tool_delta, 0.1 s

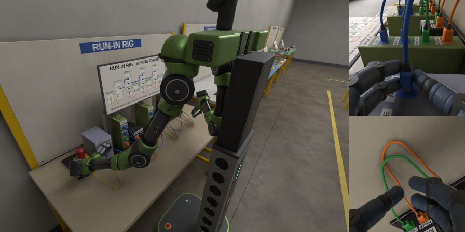R 211 728 1289, -38 91 19, -85 -26 -46, 6, tips 0 -12 146, 12 11 146, -12 11 147. L -374 722 828, 38 -10 92, -7 99 13, 8, tips 0 13 146, 12 -14 146, -12 -11 147. Base. Camera 843, 2 50 87, 100 -5 0

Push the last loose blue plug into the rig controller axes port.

R500500500500500500501t500500500i500500501m500500499 L489501503500499500492t500484493i500513495m500515494 B500500500
